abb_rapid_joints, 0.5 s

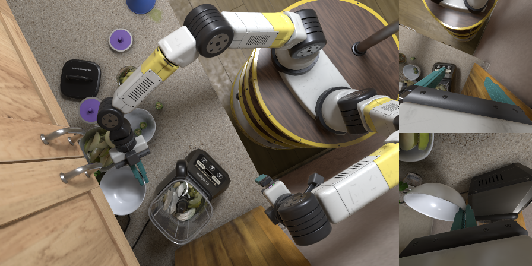R joints 21 45 20 69 33 61 -108, 775 -87 163, 25 76 -61, -97 18 -17, 6. L joints -14 6 -3 74 -9 101 9, 495 155 409, 0 0 -100, 0 100 0, 110. Camera 576 -65 1331, -3 -3 -100, -80 60 1
T_ROB_R: MoveAbsJ [20.5,45.1,20.4,68.6,32.9,60.9,-107.6], vmax, fine, tool0;
T_ROB_R: g_MoveTo 5.7;
T_ROB_L: MoveAbsJ [-13.7,6.3,-3.3,73.6,-8.9,101.5,8.7], vmax, fine, tool0;
T_ROB_L: g_MoveTo 110.0;

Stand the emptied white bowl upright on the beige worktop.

T_ROB_R: MoveAbsJ [16.9,47.8,17.6,74.9,26.2,46.3,-114.2], vmax, fine, tool0;
T_ROB_R: g_MoveTo 0.0;
